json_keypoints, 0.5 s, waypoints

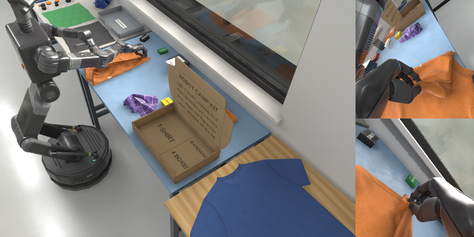R 692 31 43, 40 -15 -91, 92 12 38, 0, tips 17 46 121, 24 57 125, 4 53 124, -12 50 122, -27 52 109. L 367 74 65, 3 -12 -99, -25 96 -12, 0, tips 18 -42 123, 26 -58 126, 3 -56 125, -13 -51 122, -27 -52 109. Base. Camera -168 -1655 1385, 39 56 -74, 82 -57 1
{"right": {"points": [644.8, 48.9, 151.6, 683.2, 29.3, 39.1, 701.5, 31.7, 46.7], "thumb": [16.6, 45.8, 121.2], "index": [24.4, 56.7, 125.2], "middle": [4.2, 53.4, 123.9], "ring": [-12.2, 50.1, 121.9], "little": [-27.4, 52.4, 109.5]}, "left": {"points": [363.7, 88.1, 184.5, 364.9, 83.7, 64.2, 369.9, 64.5, 66.6], "thumb": [18.2, -42.2, 122.8], "index": [25.7, -57.9, 125.8], "middle": [3.0, -55.6, 125.0], "ring": [-12.5, -51.1, 121.8], "little": [-27.2, -52.1, 109.5]}, "base": [0.0, 0.0, 0.000]}

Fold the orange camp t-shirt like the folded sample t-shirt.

{"right": {"points": [637.9, 49.3, 138.8, 683.6, 32.2, 28.7, 701.7, 35.1, 37.6], "thumb": [19.4, 68.5, 108.4], "index": [20.1, 38.8, 117.2], "middle": [4.7, 46.8, 120.6], "ring": [-12.2, 50.0, 121.9], "little": [-27.1, 53.2, 109.5]}, "left": {"points": [362.1, 103.4, 157.1, 363.8, 95.6, 36.9, 368.3, 76.3, 39.9], "thumb": [19.1, -69.9, 108.2], "index": [20.3, -38.9, 117.7], "middle": [4.7, -46.9, 120.9], "ring": [-12.2, -50.7, 122.0], "little": [-27.5, -52.5, 109.5]}, "base": [0.1, 0.0, 0.000]}
